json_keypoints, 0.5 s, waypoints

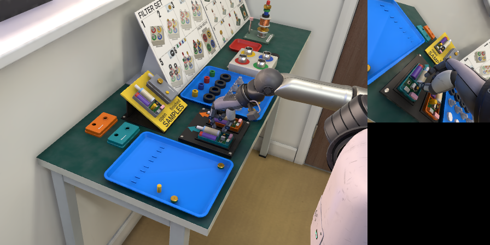R 346 -408 55, 5 -1 -100, 98 -18 5, 8, tips 13 24 104, 13 54 106, 6 36 62, -8 34 55. Base. Camera 259 443 697, 17 -78 -60, -96 -26 6
{"arm": {"points": [340.5, -407.6, 175.3, 332.4, -405.7, 54.8, 360.0, -410.9, 56.2], "thumb": [12.5, 24.5, 104.4], "index": [13.1, 54.3, 105.5], "middle": [5.6, 36.0, 62.4], "ring": [-8.1, 34.1, 55.0]}, "base": [0.0, 0.0, 0.000]}

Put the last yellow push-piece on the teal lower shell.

{"arm": {"points": [426.0, -219.1, 175.8, 413.0, -216.5, 55.7, 441.3, -221.6, 56.0], "thumb": [12.4, 24.8, 104.4], "index": [13.1, 54.2, 105.5], "middle": [5.5, 36.2, 61.8], "ring": [-8.1, 34.1, 55.1]}, "base": [-0.1, -0.2, 0.000]}
